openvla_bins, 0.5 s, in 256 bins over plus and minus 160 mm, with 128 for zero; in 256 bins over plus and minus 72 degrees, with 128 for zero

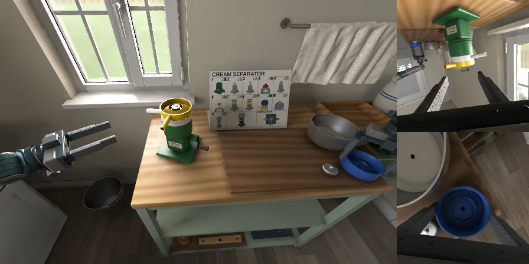R 662 129 657, 0 75 66, 80 40 -45, 123. L -295 1 537, 83 -37 42, -56 -55 62, 76. Base. Camera 579, 0 -75 -67

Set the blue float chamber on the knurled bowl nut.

127 115 117 128 128 128 225 128 128 128 128 128 128 152 128 128 128
